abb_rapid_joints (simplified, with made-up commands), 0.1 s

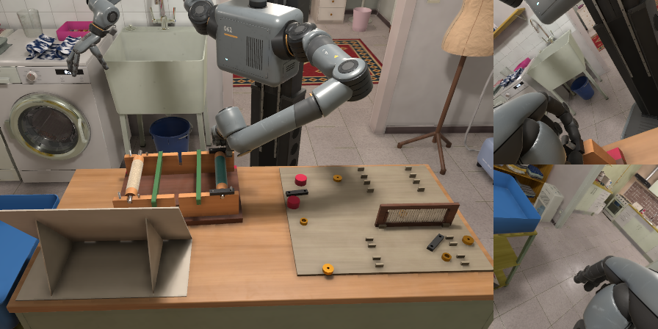R joints 50 135 -73 114 -78 33 -155, 424 -510 224, 0 0 -100, 91 -42 0, 96, tips 17 -13 122, 29 106 123, 6 107 125, -18 107 121. L joints 66 75 -88 106 -48 64 80, 386 129 98, -6 -7 -100, 56 82 -9, 4, tips 17 -31 107, 25 -58 109, 6 -45 63, -14 -43 57. Torso joints 703. Base. Camera 1203 823 839, -64 -48 -60, -61 80 1
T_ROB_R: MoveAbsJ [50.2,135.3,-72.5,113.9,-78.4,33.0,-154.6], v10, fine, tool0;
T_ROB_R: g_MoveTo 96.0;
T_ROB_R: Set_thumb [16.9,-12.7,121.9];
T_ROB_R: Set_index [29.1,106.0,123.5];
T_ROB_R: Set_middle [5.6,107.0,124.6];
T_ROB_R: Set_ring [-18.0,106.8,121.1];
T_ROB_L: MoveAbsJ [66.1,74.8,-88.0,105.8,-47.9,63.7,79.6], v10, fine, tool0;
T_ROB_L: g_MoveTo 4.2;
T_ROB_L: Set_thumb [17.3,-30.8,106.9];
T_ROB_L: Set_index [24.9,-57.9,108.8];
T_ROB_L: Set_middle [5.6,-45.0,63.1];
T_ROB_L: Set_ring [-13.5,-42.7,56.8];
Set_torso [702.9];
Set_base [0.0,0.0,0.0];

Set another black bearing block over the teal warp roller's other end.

T_ROB_L: MoveAbsJ [66.0,75.0,-88.0,105.9,-47.9,63.7,79.5], v10, fine, tool0;
T_ROB_L: g_MoveTo 2.6;
T_ROB_L: Set_thumb [17.3,-29.8,106.9];
T_ROB_L: Set_index [24.9,-58.9,108.8];
T_ROB_L: Set_middle [5.6,-45.1,63.1];
T_ROB_L: Set_ring [-13.5,-42.8,56.8];
